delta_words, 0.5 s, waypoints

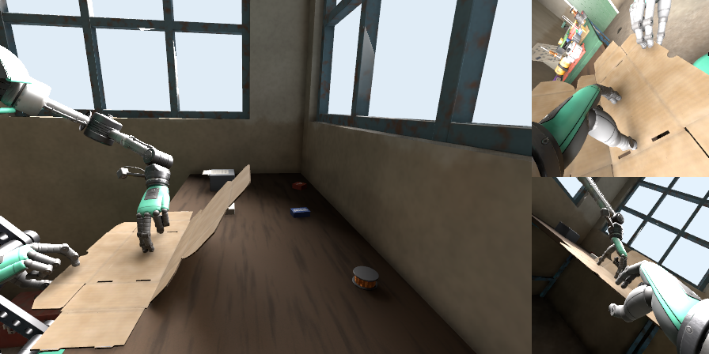R -442 358 504, 59 65 48, 50 -76 40, 40, tips 15 19 125, 24 74 125, 6 74 126, -10 40 66, -22 39 60. L -296 343 640, 11 99 0, -6 1 100, 86, tips 16 4 125, 21 -98 126, 6 -97 125, -10 -40 66, -22 -39 60. Base. Camera 360, 0 25 97, 100 -2 0

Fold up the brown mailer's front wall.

R right 4 down 2 tipaway 0 close 1t500500500i500500500r500500499l500500500 L down 11 away 4 tipaway 1 close 18t500489501i502506501m500506500r500500496l501500496 B500500500
